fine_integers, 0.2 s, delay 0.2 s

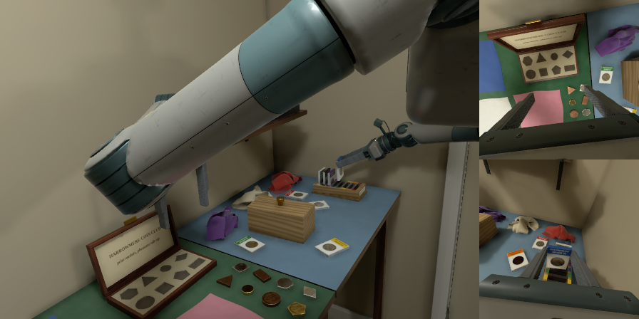R 490 -613 144, 88 5 -48, 8 -100 5, 59. L 614 121 217, 0 0 -100, 0 -100 0, 128. Base. Camera 8 659 589, 59 -75 -30, -80 -60 -8
48969,-61339,14412,26949,1464,16047,5921,61440,12145,21667,-31401,2,23,12800,0,0,0

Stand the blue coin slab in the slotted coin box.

50700,-62754,12176,26611,189,16939,5336,61442,12173,21657,-31404,0,37,12800,-8,-3,3
